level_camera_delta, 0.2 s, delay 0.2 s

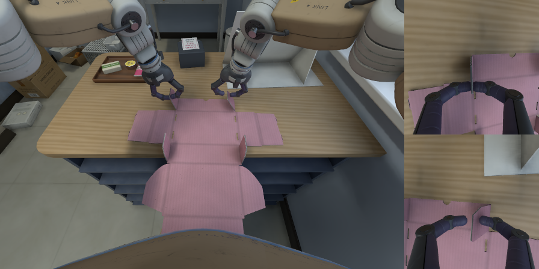R 88 403 464, -13 95 28, 99 13 0, 20, tips 0 -16 130, 0 21 133. L -111 402 443, 21 97 14, 98 -20 -3, 0, tips 0 8 129, 0 -6 130. Base. Head 0 54. Camera 1310, 0 82 58, 100 0 0

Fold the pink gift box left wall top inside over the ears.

R478522500501495513494t500500500i500494497 L500501500500500500501t500490494i500521482 B500500500
